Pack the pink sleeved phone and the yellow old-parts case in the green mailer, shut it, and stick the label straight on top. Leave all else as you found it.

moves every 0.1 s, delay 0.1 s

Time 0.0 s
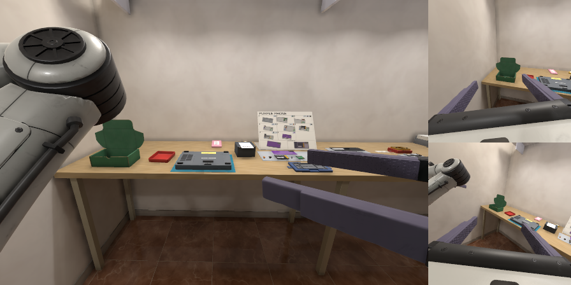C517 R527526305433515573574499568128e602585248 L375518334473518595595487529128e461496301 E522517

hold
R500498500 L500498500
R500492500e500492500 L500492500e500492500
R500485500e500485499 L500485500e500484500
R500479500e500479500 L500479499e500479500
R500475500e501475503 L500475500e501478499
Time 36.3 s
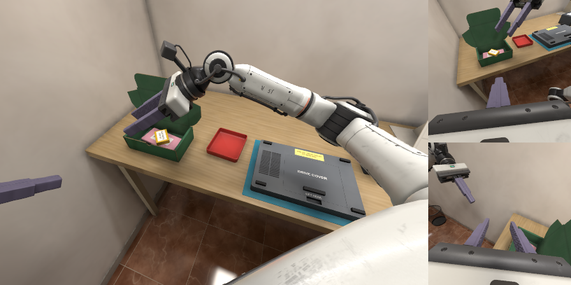C546 R444569335414551491490501600060e571559322 L412581299541561567585500448000e381576188 E478546

hold
hold
B500500496
B500500485
B500500470
R501500500 L501500501 B500500455
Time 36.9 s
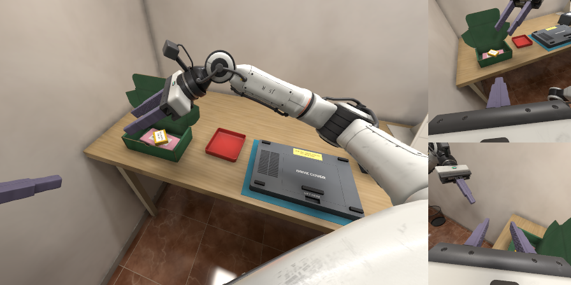C546 R444569335414550491490500599060e571559322 L412581299541561567585500448000e382576188 E478546

R502500501 B500500443
L501500501 B500500435
B500500431
B499500432
B499500436
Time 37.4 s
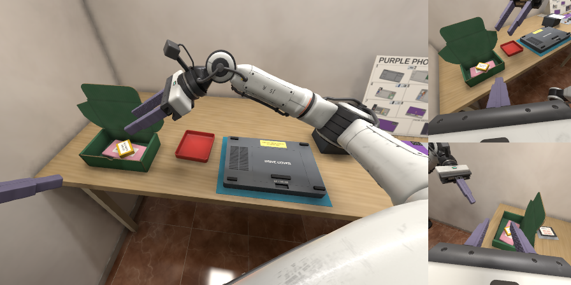C546 R445569335414550491490500599060e571559322 L413582300541561567585500448000e381576189 E478546

B500500445
B501500456
B500500471
R499500499 L499500499 B500500487
R498500498 L499499498
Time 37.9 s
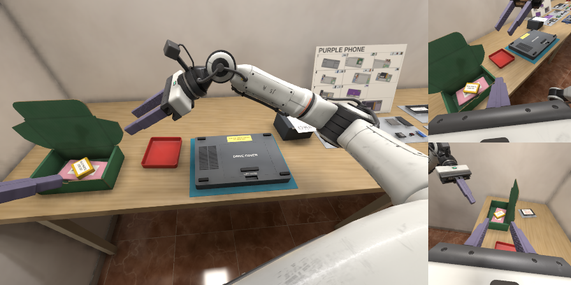C546 R445569335414550491490500599060e571559322 L413582300541562567585500448000e381576188 E478546

R498500499 L499500499
hold
hold
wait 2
E505497
E523487
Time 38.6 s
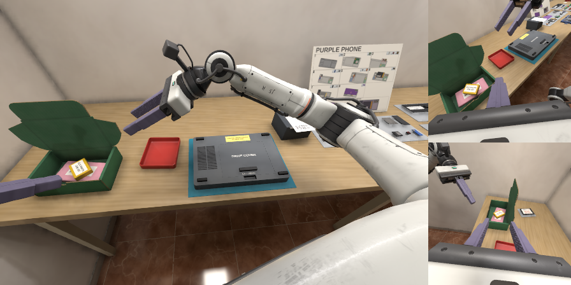C546 R444569335414550491490500599060e571559322 L413582299541561567585500448000e381576188 E478546

E545474
E557468
E547473
hold
hold
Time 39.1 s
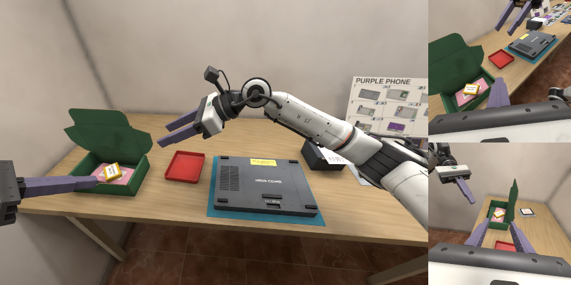C539 R467571343414550509510500599060e588561304 L428584314554561557573500431000e375579212 E490539

hold
hold
hold
hold
R498507509 L502503504499495500536
R495515519 L504508508498490501500
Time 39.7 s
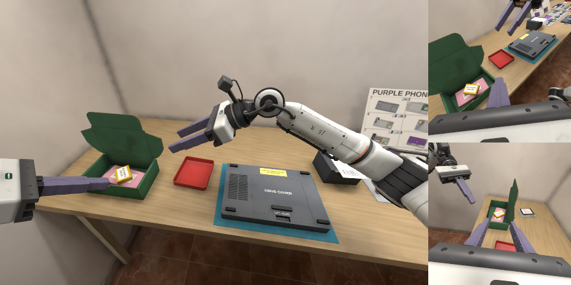C538 R471572344414550512514500599060e591562301 L432584317556561556571500429000e375579217 E492538

R492523527 L506511512498487502500
R492526532 L506513514498484502500
R492528534 L506513515497483501500
R491528535 L506513514497483501500
R491527535 L506513514497483502500
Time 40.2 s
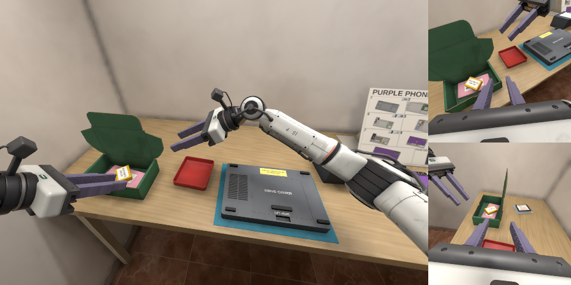C538 R467585360414550511514501599060e581566303 L435591324538566565587499451036e376581222 E492538

R492525532 L506513514498483502500
R494520525501500500500 L506512513498483501500
R496514517 L506512512498484501500
R498506510 L505509510498487501500
L503506507498491501500
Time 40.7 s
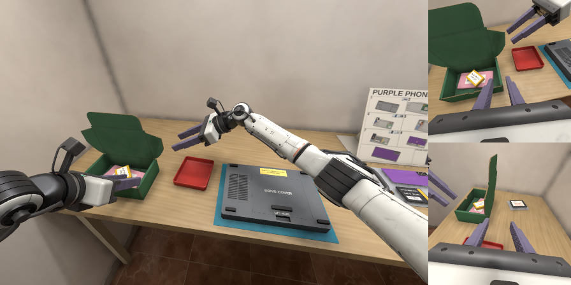C538 R463596374414550511513500599060e565567305 L439598331515570570598499480036e385589235 E492538

R500500500 L501503503499495501500
hold
L500500500
hold
R499500500 L500502501
R494502501 L501509507
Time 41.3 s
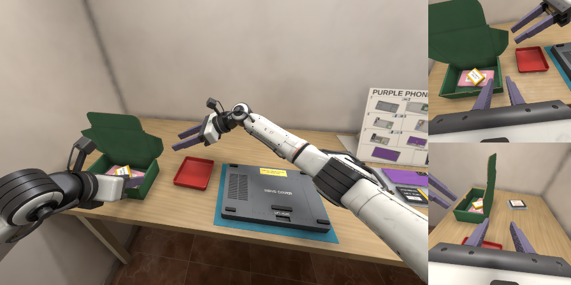C538 R463596374414550512514500599060e565567305 L439599333510571570599500486036e389592239 E492538

R488505502 L502518513
R485506502 L503525515
R485506502 L502527515500500500486
R487506502 L502524512
R488505502 L501519509
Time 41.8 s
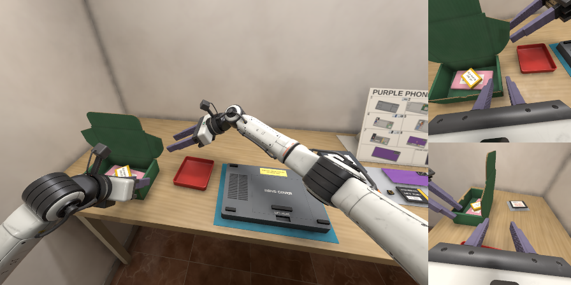C538 R457598375414550512513500599060e558567305 L440609339510571570599500486036e392594239 E492538

R493503501 L501511504
hold
R500500500
L500501500500500500486
hold
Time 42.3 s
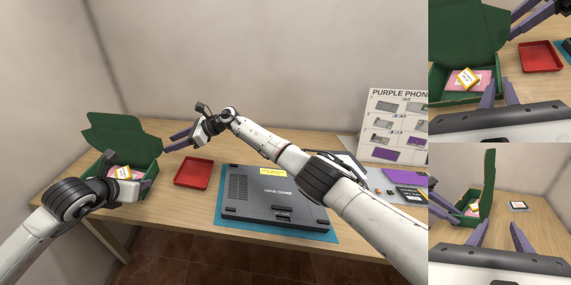C538 R454600375414550512514500599060e555566305 L440614341510571570599500486013e393596238 E492538

R499500499
R497500492
R495500484
R493500481
R490500481
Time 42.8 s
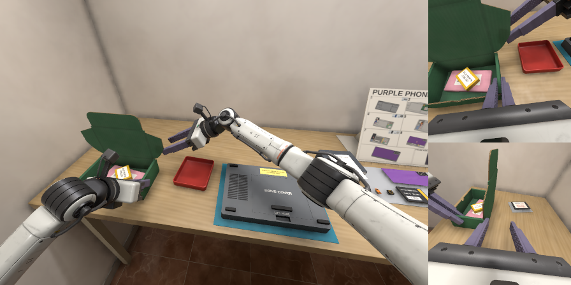C538 R453600372414550512514500599060e557568305 L441614341510571570599500486009e393596238 E492538

R485498483
R480495486
R477491491
R477488495500500502500
R479484498500500504500
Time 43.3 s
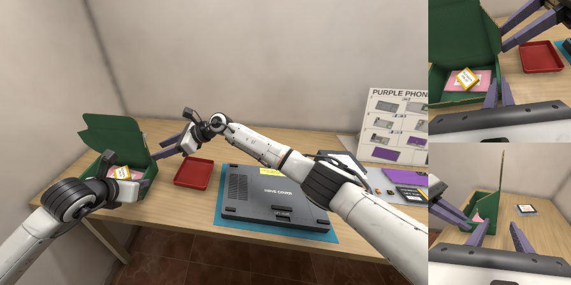C538 R446599365415551512514499599060e558569304 L440614341509570570599501487009e393596238 E492538

R481480500500500507500
R481480502501500508500
R480482503501501509476
R480485504501501508500
R483490504501501506500
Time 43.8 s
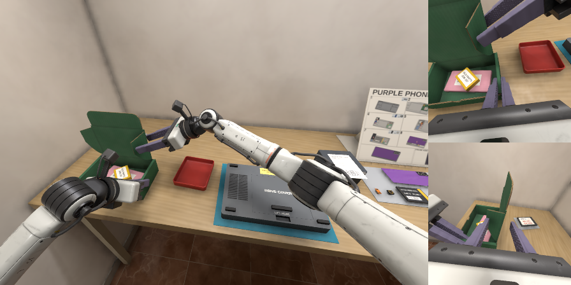C538 R435589364409540512514500599060e551568304 L440614342509571570599501487009e393596238 E492538

R490494502501500504500
R497497501
hold
R500500500500501500472
hold
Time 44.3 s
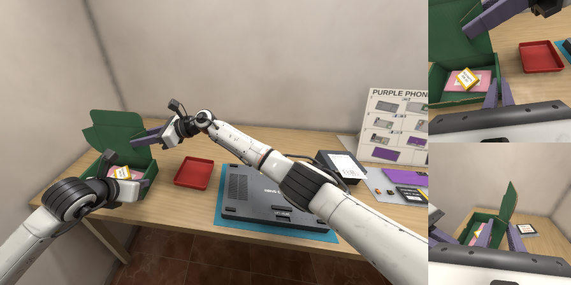C538 R431586365407534513513500599036e546569303 L440614342509571570599501487009e393596238 E492538

hold
R500501501
hold
R500501501500500500497
hold
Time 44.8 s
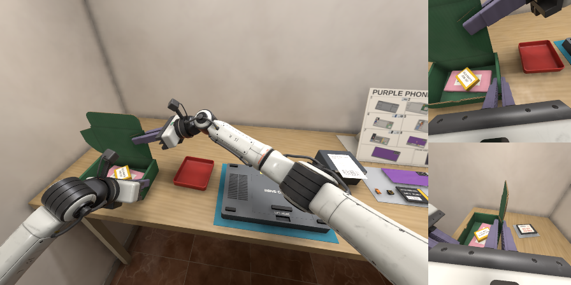C538 R431586365407534513514500599009e546569303 L440614342509571570599500486009e393596238 E492538

hold
L501500500500500500516
hold
hold
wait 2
R499501501
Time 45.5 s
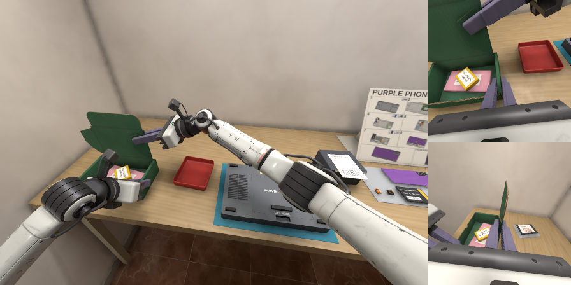C538 R431586365407534512513500599008e546569303 L441614341510571570599500486025e393596238 E492538

L499498499
L499487496
L496475493500501500474
L483469494498502502500
L469470496497504504500
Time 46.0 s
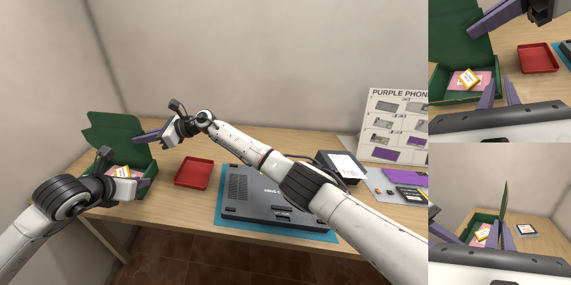C538 R431586365407534512513500599008e546569303 L440609340510571570599500486025e392594239 E492538

L459475500496507505500
L453481503495508506500
R499501499502501499500 L450484504495508506500
R499501497505501499500 L450485504495507507500
R499502494508500499500 L450484505495507507500e488479502
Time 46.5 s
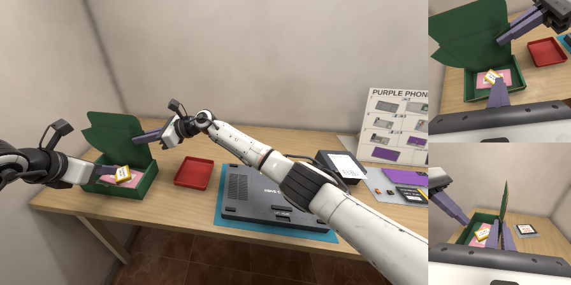C538 R430586365407534513514499599008e547569303 L418596339511577563596508473000e379580239 E492538

R499502493510500499500 L450484506495508507500e491481505
R499503492512500498500 L452482509495508507500
R499503492512500498500 L455480514496507507500
R499504492512500498500 L463477523496506506500
R499504493511500498500 L471475532496505505500
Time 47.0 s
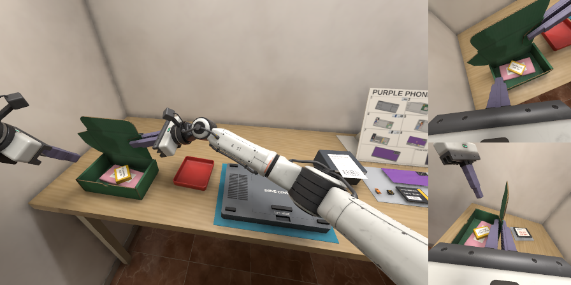C538 R430586361408533520514480597008e552572303 L391586344509583555590517459000e375568243 E492538

R499504494509500499500 L479475539497504505500
R500503496506500499500 L486480544498504504500
R500503498503500499500 L495492546
R500502500 L503505545501500502500
L505519534
